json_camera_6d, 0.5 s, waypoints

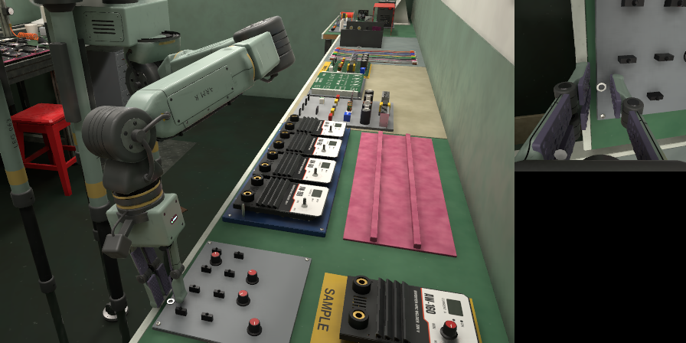R -131 174 631, 17 90 40, 95 -4 -32, 21. Base. Camera 1264, 0 -89 -45
{"arm": {"position": [-0.131, 0.174, 0.631], "rotation": [0.276, -0.431, 0.859, 0.946, -0.035, -0.322], "gripper": 0.021}, "base": [0.000, 0.000, 0.000]}

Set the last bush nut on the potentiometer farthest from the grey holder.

{"arm": {"position": [-0.131, 0.179, 0.634], "rotation": [0.276, -0.431, 0.859, 0.946, -0.036, -0.323], "gripper": 0.010}, "base": [0.000, 0.000, 0.000]}
